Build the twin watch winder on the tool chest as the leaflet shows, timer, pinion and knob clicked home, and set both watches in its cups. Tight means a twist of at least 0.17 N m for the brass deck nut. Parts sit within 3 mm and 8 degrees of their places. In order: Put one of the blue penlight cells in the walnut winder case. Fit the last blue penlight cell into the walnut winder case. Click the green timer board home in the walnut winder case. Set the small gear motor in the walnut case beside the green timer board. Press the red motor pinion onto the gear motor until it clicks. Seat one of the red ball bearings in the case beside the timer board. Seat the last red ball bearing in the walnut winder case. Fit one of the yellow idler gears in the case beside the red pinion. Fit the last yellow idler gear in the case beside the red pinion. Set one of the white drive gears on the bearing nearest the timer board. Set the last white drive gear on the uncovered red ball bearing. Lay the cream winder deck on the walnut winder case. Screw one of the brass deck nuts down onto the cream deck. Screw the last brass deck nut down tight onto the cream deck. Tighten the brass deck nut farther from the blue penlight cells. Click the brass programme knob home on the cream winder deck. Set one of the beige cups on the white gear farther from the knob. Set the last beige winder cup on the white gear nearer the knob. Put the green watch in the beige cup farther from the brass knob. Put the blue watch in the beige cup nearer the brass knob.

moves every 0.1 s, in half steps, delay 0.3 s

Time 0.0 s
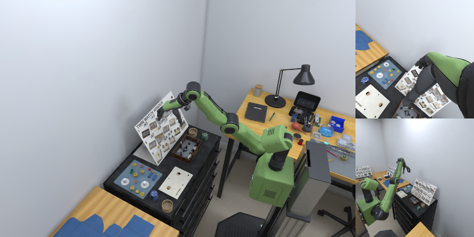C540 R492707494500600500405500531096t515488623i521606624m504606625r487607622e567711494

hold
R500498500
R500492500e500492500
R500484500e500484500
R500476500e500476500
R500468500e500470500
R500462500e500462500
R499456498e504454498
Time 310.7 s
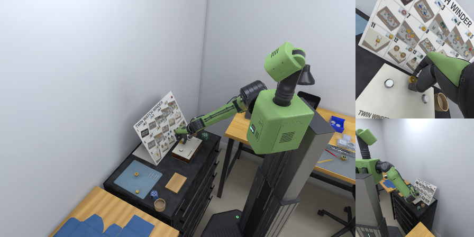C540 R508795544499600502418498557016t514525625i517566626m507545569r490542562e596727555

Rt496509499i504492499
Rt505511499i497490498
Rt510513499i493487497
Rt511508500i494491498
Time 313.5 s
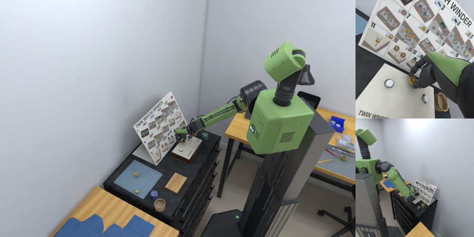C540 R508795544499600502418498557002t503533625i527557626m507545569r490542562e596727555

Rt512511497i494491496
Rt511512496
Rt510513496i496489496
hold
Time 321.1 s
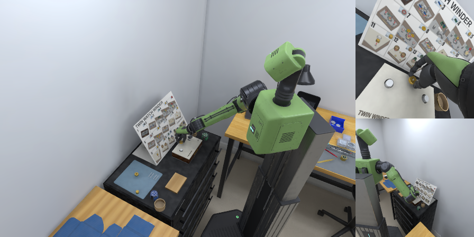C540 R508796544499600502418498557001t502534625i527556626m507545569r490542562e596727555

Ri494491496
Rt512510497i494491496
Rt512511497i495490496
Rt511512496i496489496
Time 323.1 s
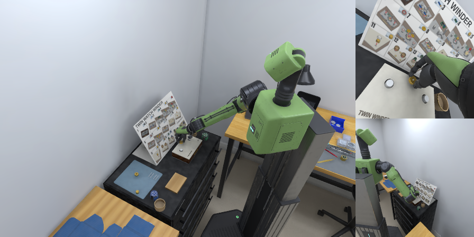C540 R508796544499600502418498557001t501535625i527556626m507545569r490542562e596727555

Rt512509497
Rt512511497i495490496
Ri495489496
Rt510513497
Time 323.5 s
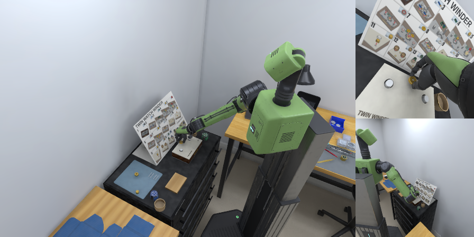C540 R508796544499600502418498557007t507531625i523560626m507545569r490542562e596727555

Rt509514496i498488496
Rt503499499i498503499
Rt502496499i499505499
Rt500496500i501505500
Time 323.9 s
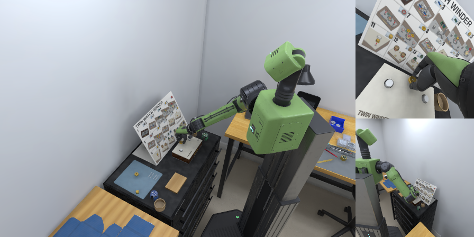C540 R508796544499600502418498557010t513528625i516562626m507545569r490542562e597727555

Rt495498500i506502500
Rt488502500i511498500
R500500500t486507500i513494500
Rt490508500i510493500
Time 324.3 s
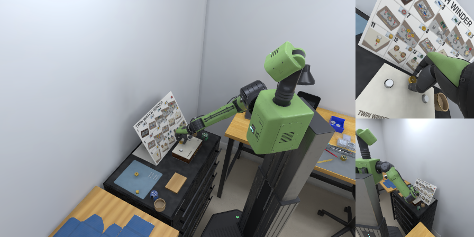C540 R508796544499600502418498557016t514525625i516566626m507545569r490542562e596727555

Rt498509500i502492500
Rt506511499i496489498
Rt510513498i493487496
Rt511507499i495491497
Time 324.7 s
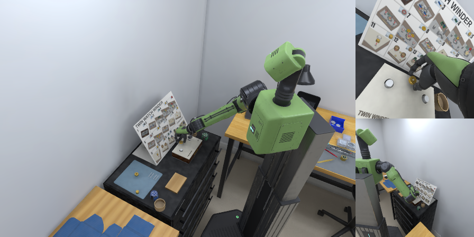C540 R508796544499600502418498557007t500531625i531560626m507545569r490542562e596727555

Ri495492497
Rt510506499i494492497
Rt511507498i494492496
Rt511508498i494492496
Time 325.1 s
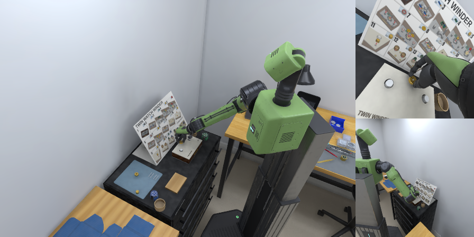C540 R508796544499600502418498557000t503536625i528556626m507545569r490542562e596727555

Rt512509497i495491496
Rt511511497i495490496
Rt511512496i496489496
hold
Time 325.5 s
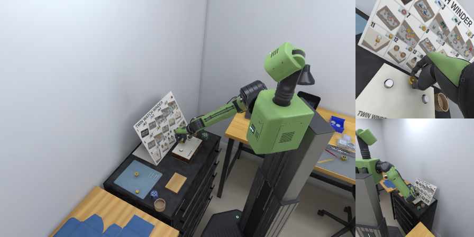C540 R508796544499600502418498557007t508531625i521560626m507545569r490542562e596727555

Rt503500500i497502500
Rt501497500i499504500
Rt501496500i500505500
Rt497498500i504503500
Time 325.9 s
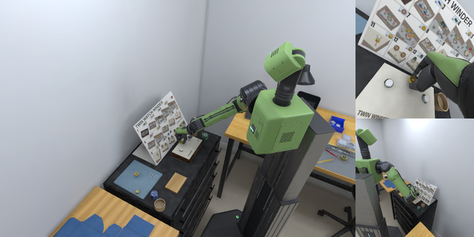C540 R508796544499600502418498557010t514528625i516562626m507545569r490542562e596727555

Rt491501500i509500500
Rt486505500i513496500
Rt487507500i512493500
Rt495508499i506492499
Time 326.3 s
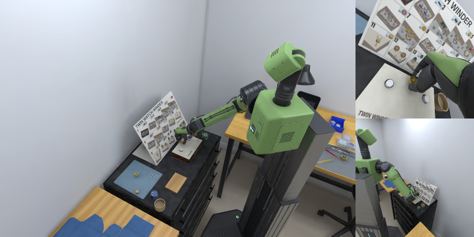C540 R508796544499600502418498557015t511525625i519566626m507545569r490542562e596727555

Rt504511499i498490498
Rt509513499i493488497
Rt512508500
hold
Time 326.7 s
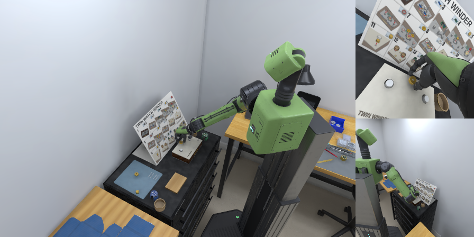C540 R508796544499600502418498557004t500533625i531559625m507545569r490542562e596727555

Rt511507499i495492497
Rt511508498i494492496
Rt512509498
Rt512510497i494491496
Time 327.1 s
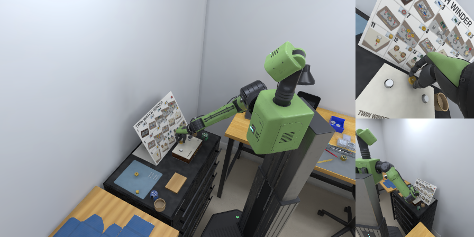C540 R508796544499600502418498557002t503534625i527557626m507545569r490542562e596727555

Rt512511497i495490496
Rt512512496i495490496
Rt511513496i497489496
Rt506500500i497501500
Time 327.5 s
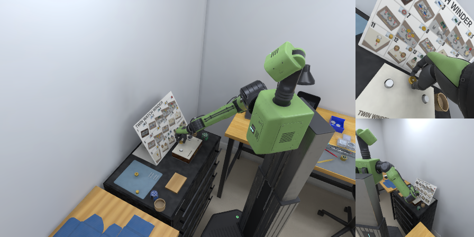C540 R508796544499600502418498557007t507530625i522560626m507545569r490542562e596727555

R500500500500502500500t504498500i498504500
Rt503496500i499506500
Rt500497500i501504500
Rt494499500i507501500
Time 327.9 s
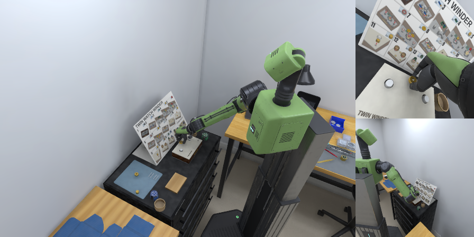C540 R508796544499600502418498557012t513527625i516563626m507545569r490542562e596727555

Rt488503500i512497500
Rt486507500i513493500
Rt491508500i508493500
Rt500510499i501491499
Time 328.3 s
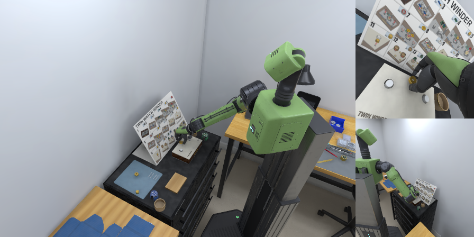C540 R508796544499600502418498558015t508525625i522566626m507545569r490542562e596727555

Rt508512499i495488497
Rt510513498i493487496
Rt511508499i495492497
Rt511507499i495492497
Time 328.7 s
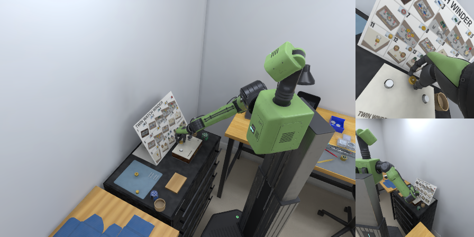C540 R508796544499600502418498558001t501534625i529556625m507545569r490542562e596727555

Ri495492497
Rt512508498i494492496
Rt513509498i494492496
Rt514510497i494492496
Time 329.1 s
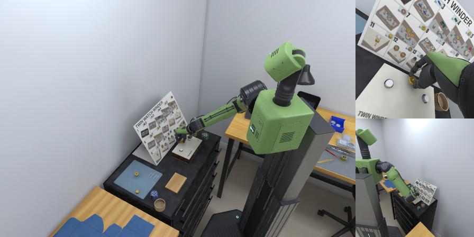C540 R508796544499600502418498558002t503533625i526557626m507545569r490542562e596727555

Rt514511497i495491496
Ri495490497
Rt513513497
Rt508510497i499491497
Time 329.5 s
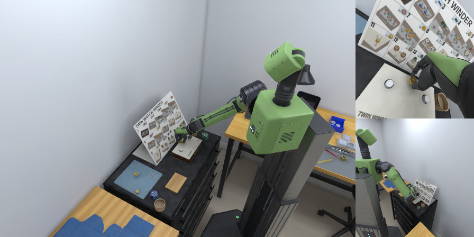C540 R508796544499600502418498558007t506530624i520560626m507545569r490542562e596727555

Rt507502499i500499498
Rt506495500i499505499
Rt506494500i499506500
hold
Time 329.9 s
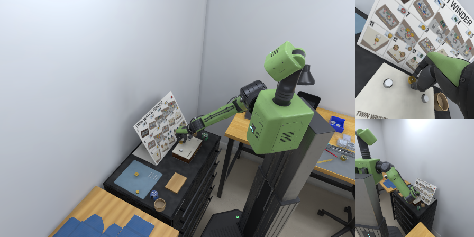C540 R509796545499600502418498558008t509530624i516561626m507545569r490542562e596727555

Rt502498500
hold
hold
Rt500501500m500500502r500500501
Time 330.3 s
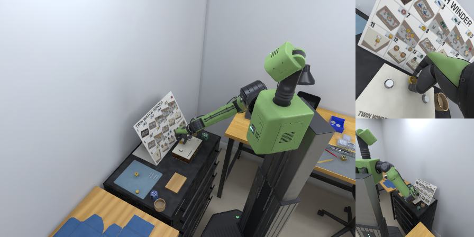C540 R508796544499600502418498558016t514524624i515567625m507545569r490542562e596727555

Ri500501500r500499504
Rm499500502
Rt500498500i500503500m499500502r500499503
Rt500498500
Rm500500502
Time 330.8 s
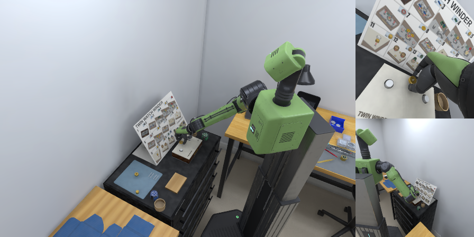C540 R508796544499600502418498558017t515524624i515568626m507545571r490541564e596727555

hold
Rm500499501
Rm500499501
R500496500
R502486499500504500500
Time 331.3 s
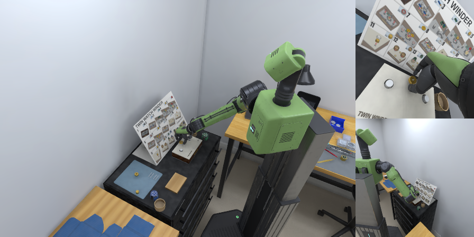C540 R508796544499600502418498558019t515523624i515570626m506544573r490540566e596727555

R502476499500510500500
R499472498501512502500
R499474498501510502500
R500486500
R500496500
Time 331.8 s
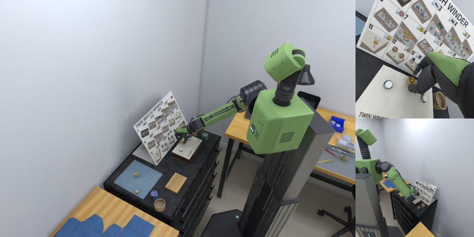C540 R509792544498600502421497562019t515523624i515570626m506544574r490540566e596726556

hold
hold
R495502476497496499500
R489504450495490498500
R482506426492484497500
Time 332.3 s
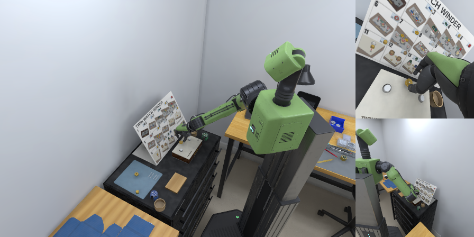C540 R508790544498600503423497564019t515523624i515570626m506544574r490540566e595725557

R476508411492480497500
R469510405490478497500
R462512407490478497500
R451512412493476498500
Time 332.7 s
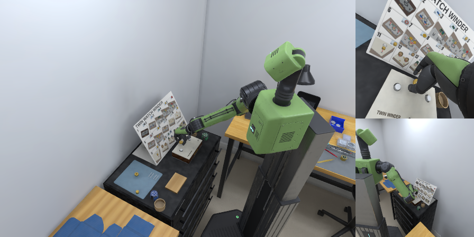C540 R506791535499600499419500559019t515523624i515570626m506544574r490540566e595731550

R441510415495476498500
R432508424497478499500
R424508431498478501500
R419508441500478500500
